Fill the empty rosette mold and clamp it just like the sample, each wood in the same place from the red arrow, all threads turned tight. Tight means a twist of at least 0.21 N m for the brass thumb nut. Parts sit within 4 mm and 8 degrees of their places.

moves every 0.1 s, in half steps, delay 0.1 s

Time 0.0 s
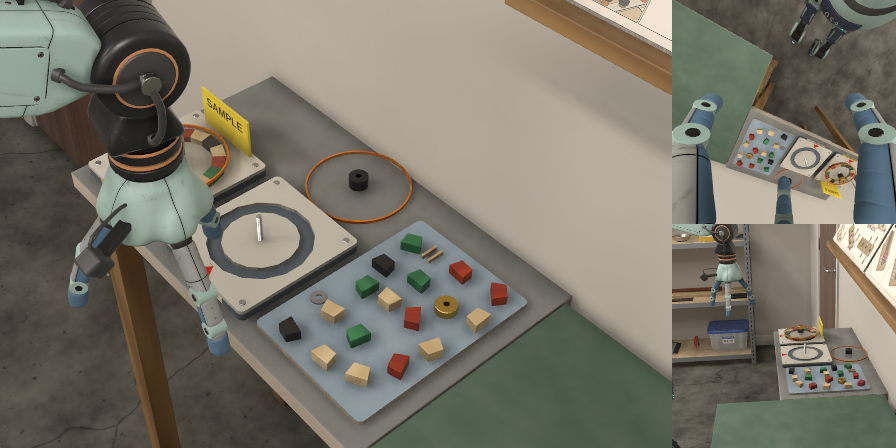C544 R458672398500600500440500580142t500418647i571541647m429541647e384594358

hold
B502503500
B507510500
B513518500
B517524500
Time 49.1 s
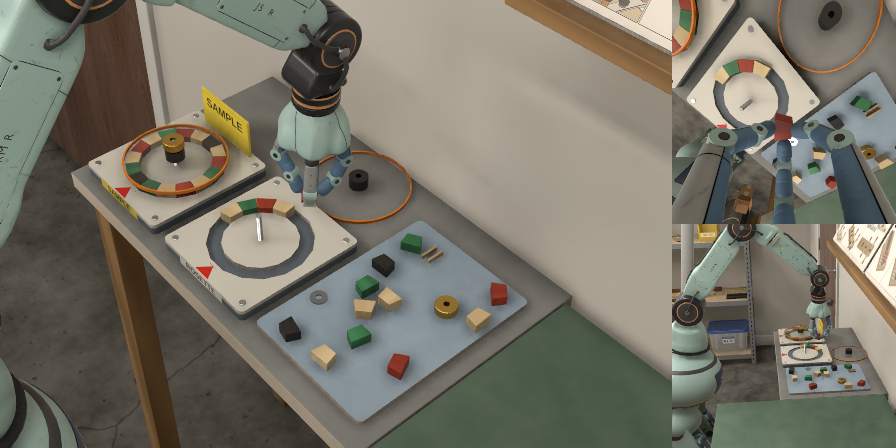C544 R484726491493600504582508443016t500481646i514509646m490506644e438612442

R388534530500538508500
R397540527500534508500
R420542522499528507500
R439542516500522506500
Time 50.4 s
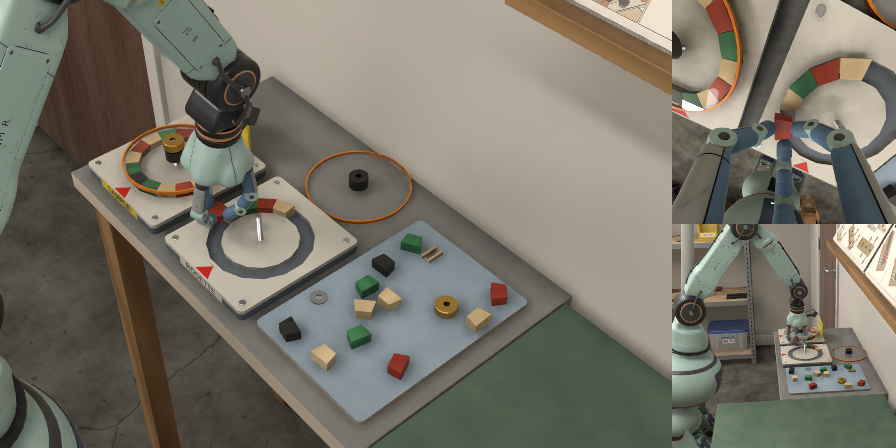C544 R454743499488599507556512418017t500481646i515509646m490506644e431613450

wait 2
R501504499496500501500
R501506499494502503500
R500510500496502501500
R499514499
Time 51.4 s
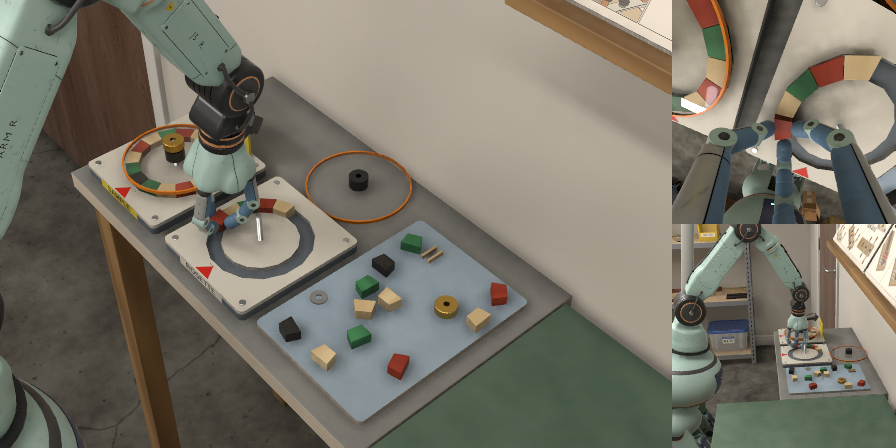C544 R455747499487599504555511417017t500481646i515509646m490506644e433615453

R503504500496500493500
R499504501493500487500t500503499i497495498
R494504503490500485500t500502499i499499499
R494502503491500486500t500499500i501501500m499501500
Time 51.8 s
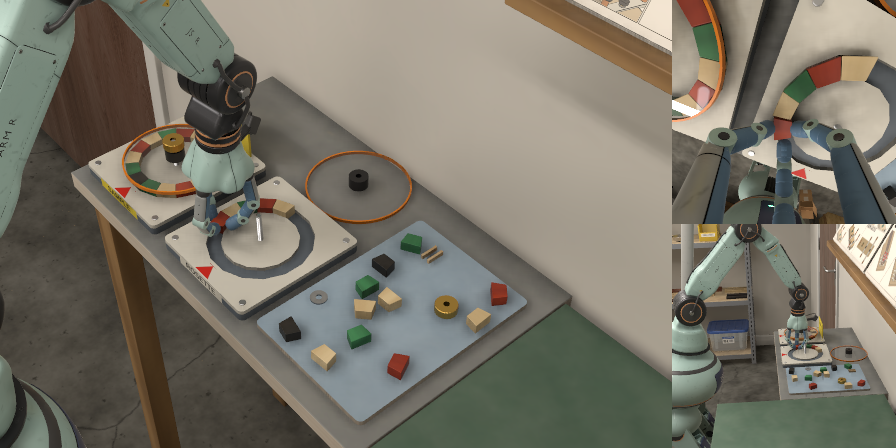C544 R455748499493600501556504417017t500480647i515508646m490506644e432616454

R497500503496500490500t500497500i503502500m497502500
Rt500496500i504502500m496502500
hold
Rt500499500i503501500m495503501
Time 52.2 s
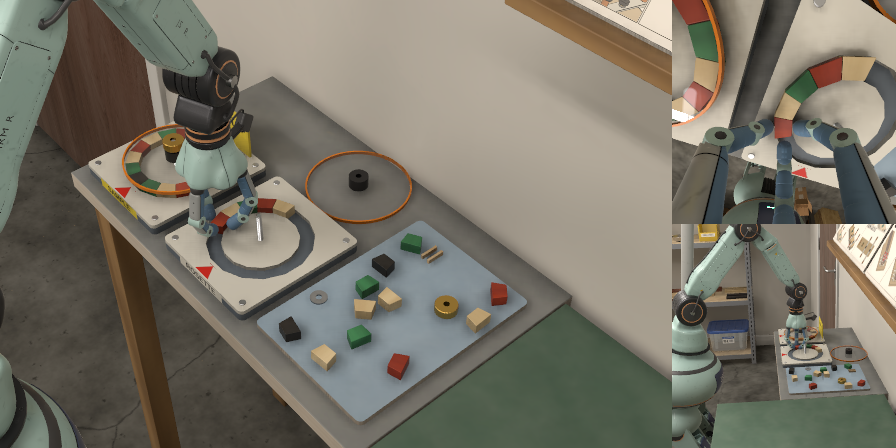C544 R454748499499600497556498417024t500477647i518511646m487508644e430615455

R500498500i502501500m494503502
R500490500
R500478500t500498500i502501500m495503502
R500462500
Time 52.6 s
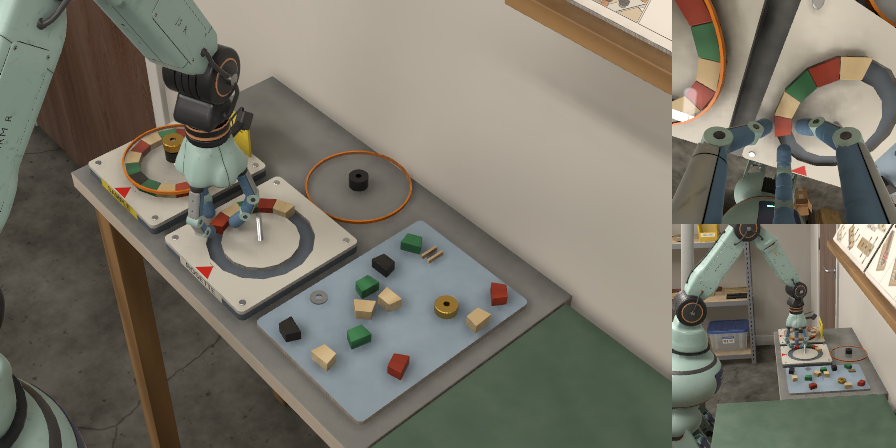C544 R455746499499600497556498417030t500476647i521512646m481511646e430615455

R501452499500502500500
R513448490500510500500
R528450477500520500500
R554462460500538500500m499500500
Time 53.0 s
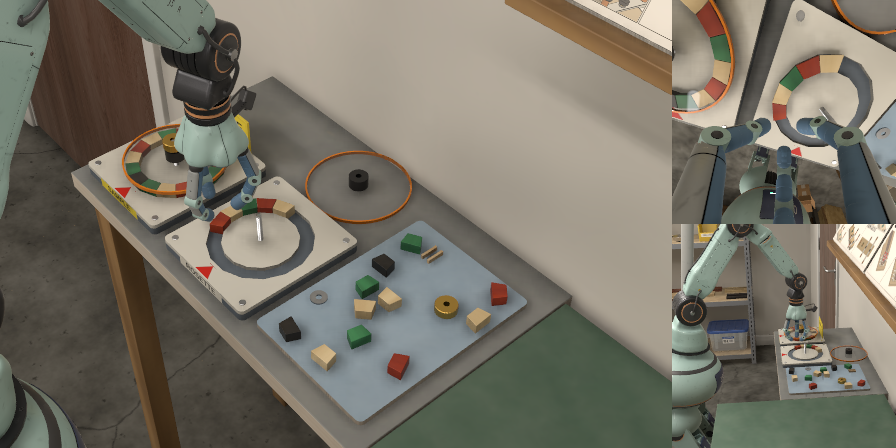C544 R456736497499600498551499414034t500474647i522512646m479512647e427610449

R573476443500554500500
R590492432500564497500
R596504426500570497500
R597516424500572497500
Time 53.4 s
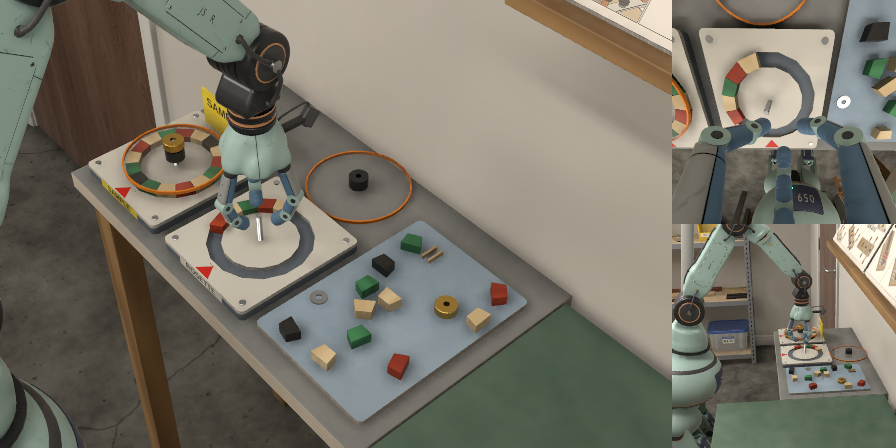C544 R473732485499600499512499401035t500474647i522512646m478512647e430608441

R599524423500572497500
R594532427499568499500
R587538434499564499500
R569540447500552497500
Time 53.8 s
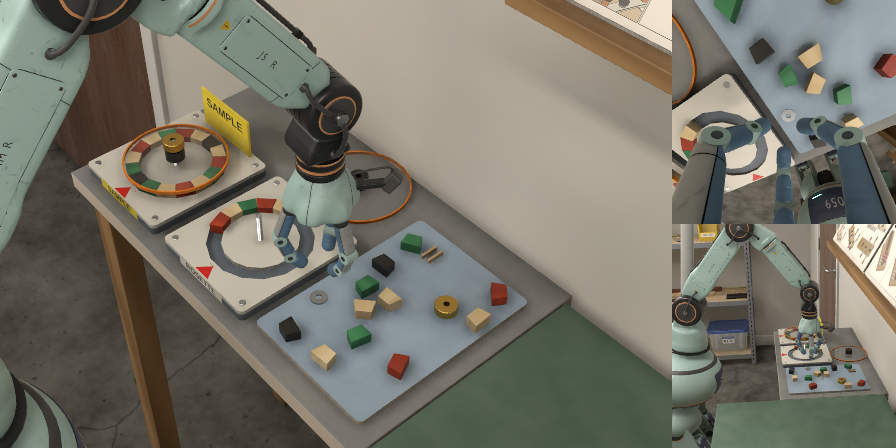C544 R494737468499600499460499409035t500474647i522512646m478512647e441612437

R548534463500534497500
R525526480499518499500
R507518493500506500500
R500508500
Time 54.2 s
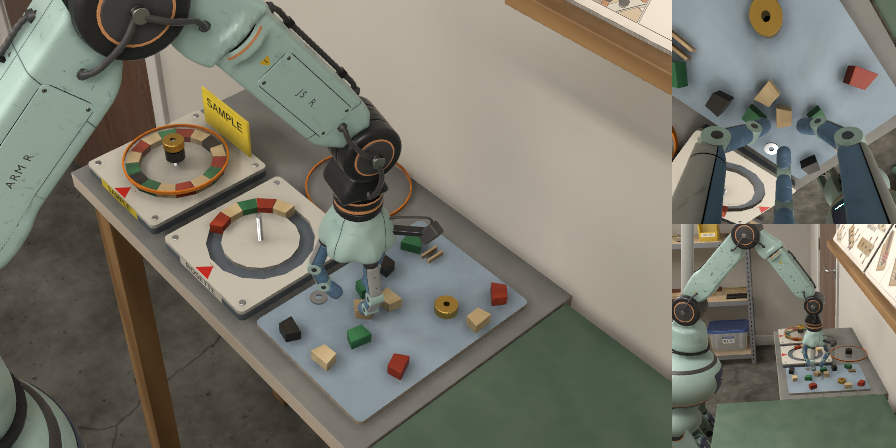C544 R503744461499600500440499420035t500474647i522512646m478512647e450617436

hold
hold
hold
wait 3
R500512500
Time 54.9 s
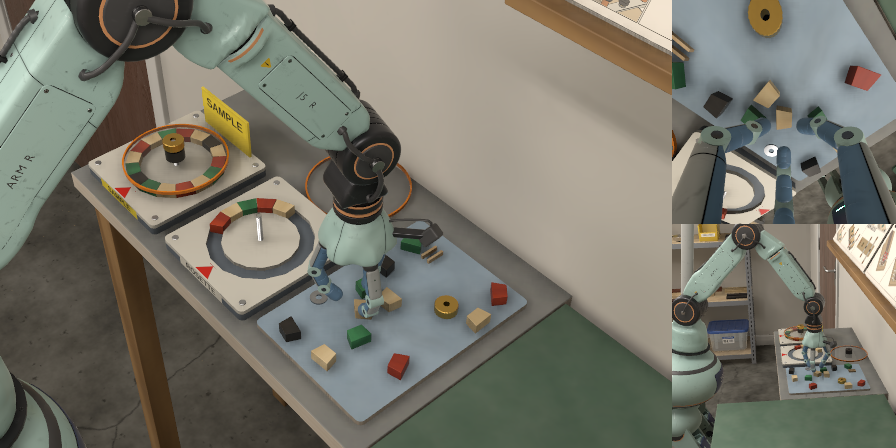C544 R503744461499600500440500420035t500474647i522512646m478512647e450618436

R500520500t500501500m501500500
R500522500t500504498i495498498m505497498
R500520500t500504500i496498500m504498500
R500514500t500504501
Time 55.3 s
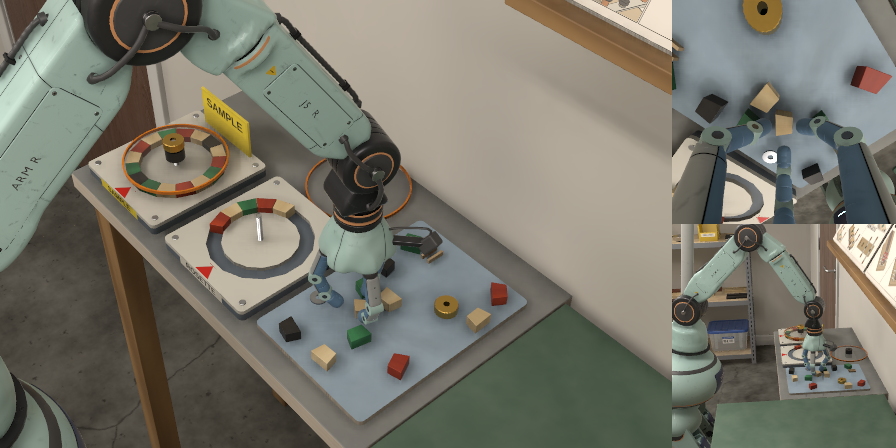C544 R503748461499600500440500420030t500477646i520512645m480511646e452619437

Rt500498501i502501501m499501501
Rt500503499i496498499m505497499
Rt500505500i497498500m504498500
Rt500505500m503498500
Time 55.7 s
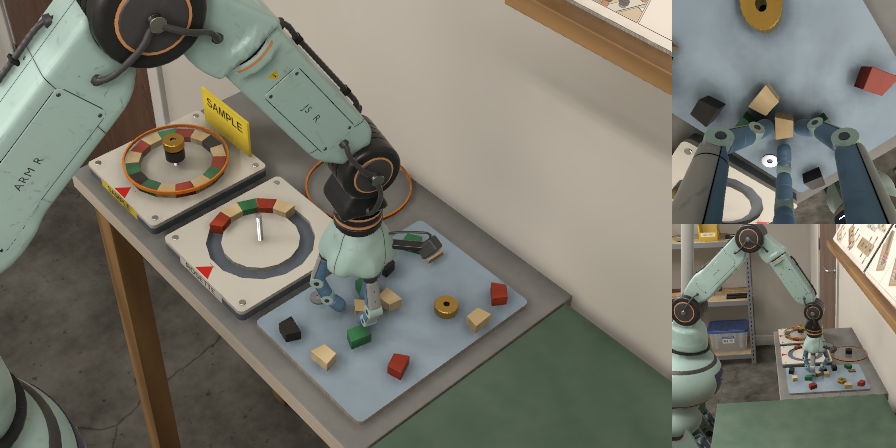C544 R503749462499600500440500420025t500479646i518510646m483510646e453620438

Rt500499500i501500500
Rt500501498i496497498m504498498
Rt500503498i494496497m505497497
Rt500505498m506497497
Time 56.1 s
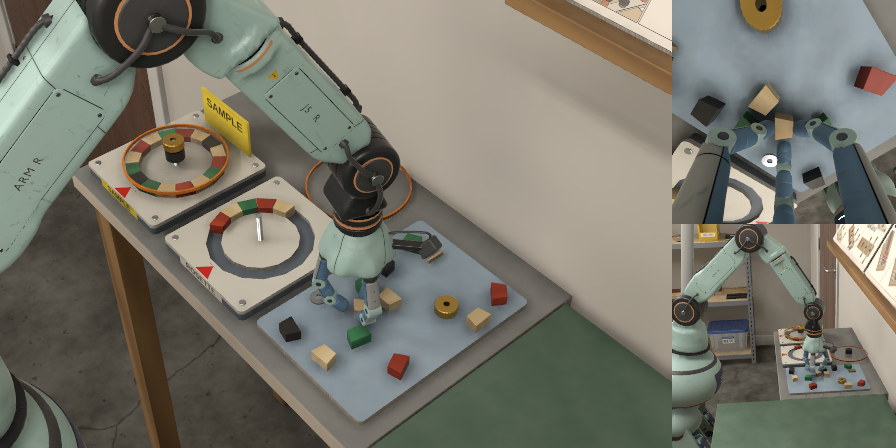C544 R503749461499600500440500420020t500480646i516510646m486508645e453620438

hold
hold
R500490500i497495498
R500476500
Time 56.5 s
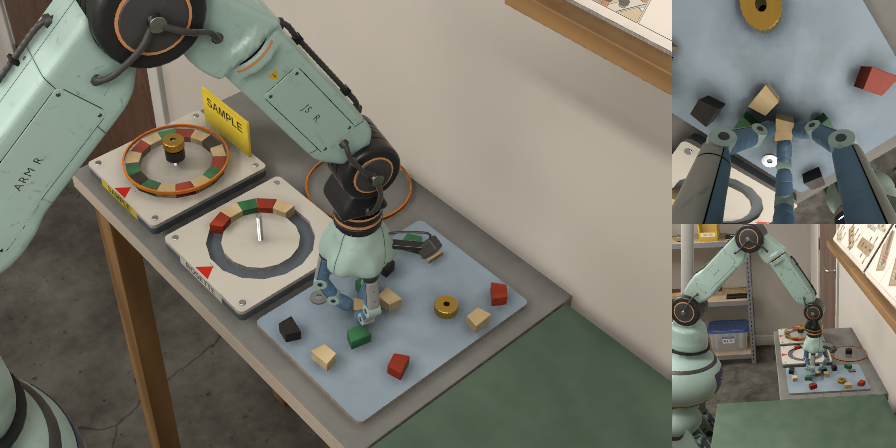C544 R503749461499600500440500420016t500481646i515510645m491506643e453620438

R500458500
R500444500
R496436501499496501500
R490436507499490501500
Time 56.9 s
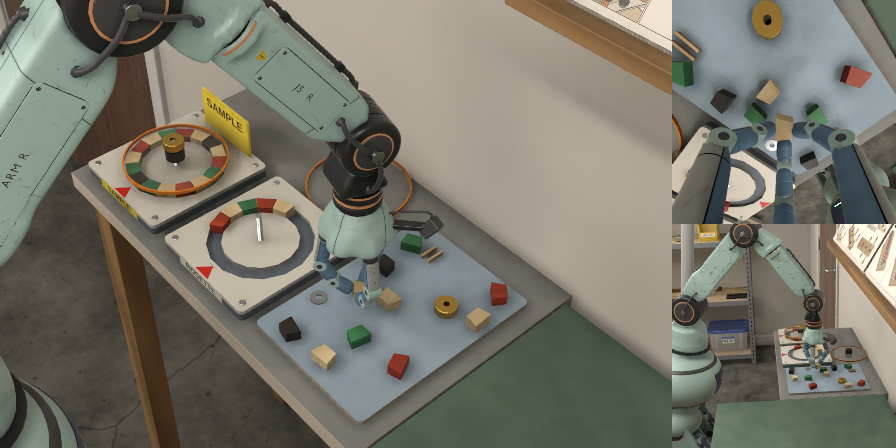C544 R502739461500600500440500420016t500481646i515510645m491506643e449616435

R472444520500472503500
R449456534501450504500
R427474549503430506500
R414490556504418507500
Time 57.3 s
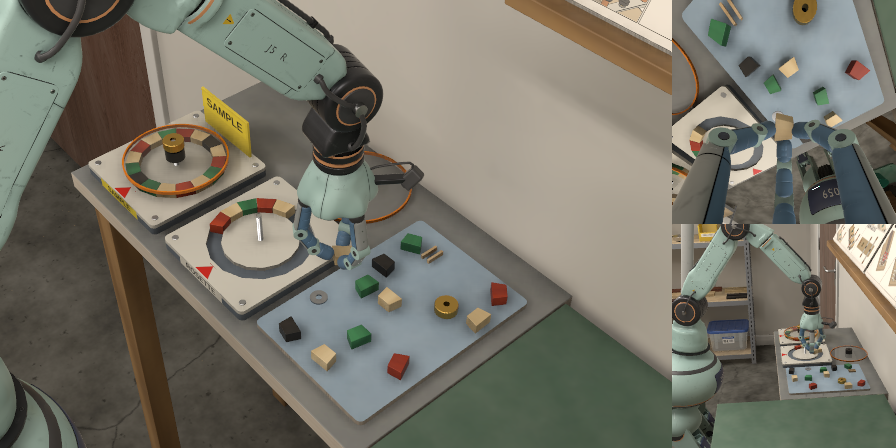C544 R494728467498600500465499406016t500481646i515510645m491506643e440610434

R407504560506410508500i497494498
R406514561507408507500
R403526561509408508500
R406532559510412507500
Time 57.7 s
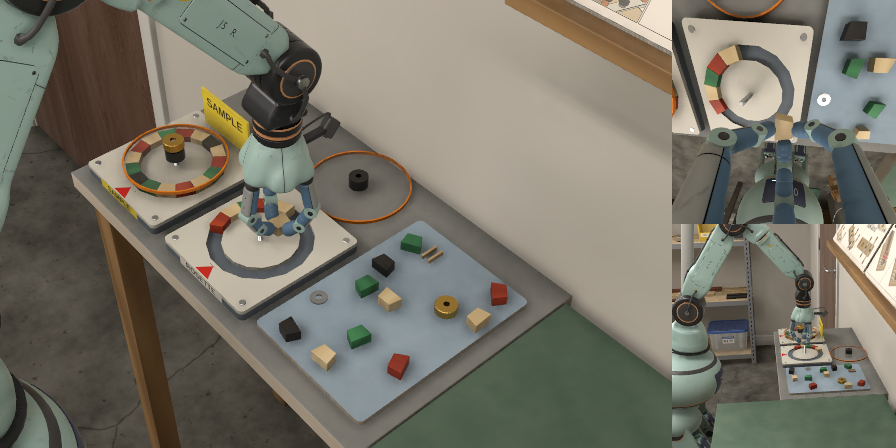C544 R474730480493600500532503405016t500481646i515509646m491506643e432607437

R414538556510418507500
R425542547510428507500
R449542534509450506500
R470538519506470503500
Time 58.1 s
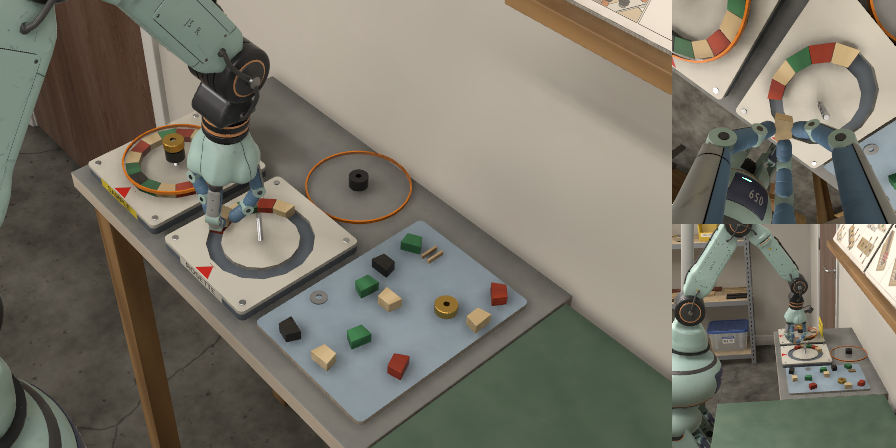C544 R456738491487599501578510439016t500481646i515509646m491506643e430609445

R487526507
R497516503501498501500
R500508500
hold
